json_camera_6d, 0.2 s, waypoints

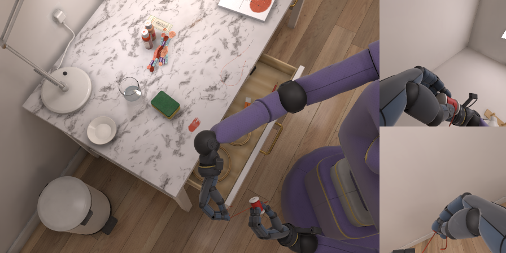R 97 241 972, 69 72 6, -72 69 8, 0, tips 17 41 105, 26 39 106, 7 39 106. L 187 226 969, -48 -87 -6, 74 -44 51, 8, tips 19 -27 105, 26 -50 107, 7 -50 107. Camera 1976, -7 -34 -94
{"right": {"position": [0.097, 0.241, 0.972], "rotation": [-0.018, 0.093, -0.995, -0.724, 0.685, 0.077], "gripper": 0.000, "thumb": [0.017, 0.041, 0.105], "index": [0.026, 0.039, 0.106], "middle": [0.007, 0.039, 0.106]}, "left": {"position": [0.187, 0.226, 0.969], "rotation": [0.471, -0.203, -0.859, 0.738, -0.443, 0.509], "gripper": 0.008, "thumb": [0.019, -0.027, 0.105], "index": [0.026, -0.050, 0.107], "middle": [0.007, -0.050, 0.107]}}

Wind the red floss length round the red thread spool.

{"right": {"position": [0.112, 0.231, 1.017], "rotation": [-0.102, -0.030, -0.994, -0.754, 0.654, 0.058], "gripper": 0.000, "thumb": [0.023, 0.078, 0.080], "index": [0.026, 0.015, 0.086], "middle": [0.007, 0.025, 0.097]}, "left": {"position": [0.187, 0.226, 0.969], "rotation": [0.471, -0.205, -0.858, 0.738, -0.441, 0.510], "gripper": 0.000, "thumb": [0.018, -0.041, 0.101], "index": [0.026, -0.040, 0.102], "middle": [0.007, -0.044, 0.104]}}
